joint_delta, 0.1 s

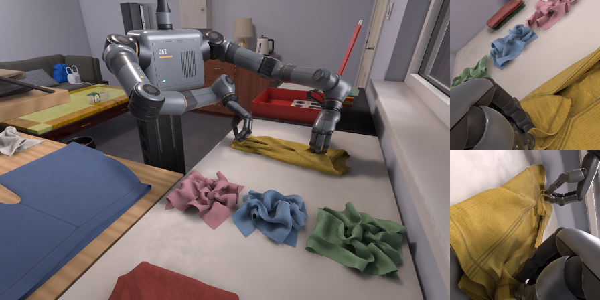R joints 65 24 -89 117 18 -109 69, 449 39 801, 24 -52 -82, 92 39 2, 0, tips 18 43 121, 24 58 125, 6 58 124, -13 52 121. L joints 59 41 -43 62 92 -70 -49, 695 174 802, -1 -1 -100, -34 94 0, 0, tips 18 -45 121, 25 -59 125, 6 -56 124, -13 -51 121. Torso joints 543. Base. Camera 1045 -570 1199, -66 59 -47, 67 74 0

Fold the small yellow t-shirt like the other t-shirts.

R499500499501499499500500t502518491i498485493m500492496r500502500 L499500500499500500498500t502482492i499518493m500506497r500498500 B500500500
